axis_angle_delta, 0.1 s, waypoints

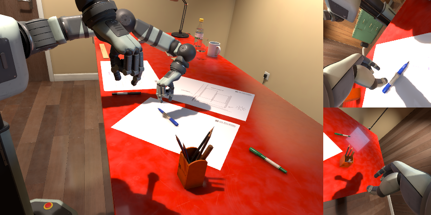R 560 61 322, 0 0 -100, 100 0 0, 17, tips 12 19 104, 13 59 105, 5 37 63, -9 34 56. L 467 443 78, 18 -10 -98, 48 88 -1, 16, tips 13 -19 105, 12 -59 105, 5 -37 63, -9 -34 56. Camera 845 -316 525, -40 77 -50, 87 49 7

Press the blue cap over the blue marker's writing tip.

right position: -0.1 0.0 0.0; rotation: 0.65 -0.50 -0.58 0.1; thumb: 0.0 0.0 0.0; index: 0.0 0.0 0.0; middle: 0.0 0.0 0.0; ring: 0.0 0.0 -0.1
left position: 0.1 0.0 -4.1; rotation: 0.41 -0.37 -0.83 0.8; thumb: 0.0 0.0 0.0; index: 0.0 0.0 0.0; middle: 0.0 0.0 0.0; ring: 0.0 0.0 0.0
